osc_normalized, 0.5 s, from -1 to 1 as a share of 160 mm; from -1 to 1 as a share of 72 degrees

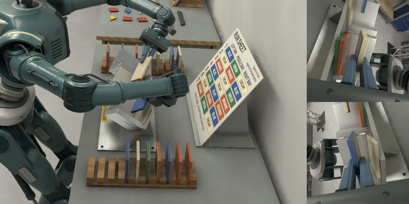R 449 -199 204, -39 67 -64, 85 0 -52, 9. L 445 49 212, -39 -68 -62, -85 0 53, 9. Base. Camera 376 -1442 982, 6 84 -54, 100 -3 7

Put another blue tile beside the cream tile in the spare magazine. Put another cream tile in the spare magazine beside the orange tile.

[-0.028, 0.059, -0.092, 0.027, 0.037, -0.021, 0.99, -0.043, -0.093, -0.094, -0.014, 0.029, 0.010, 1.00, 0.000, 0.000, 0.000]
